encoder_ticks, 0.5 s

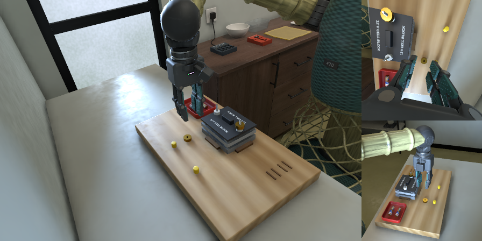R joints 116 13 71 79 -63 -83 -34, 810 91 148, 1 0 -100, 100 7 1, 34. Torso joints 478. Camera 982 591 504, -22 -77 -60, -93 35 -11
3364,2197,2855,2942,1330,1101,1656,34,478

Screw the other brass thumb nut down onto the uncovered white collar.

3326,2203,2842,2945,1299,1131,1572,34,478
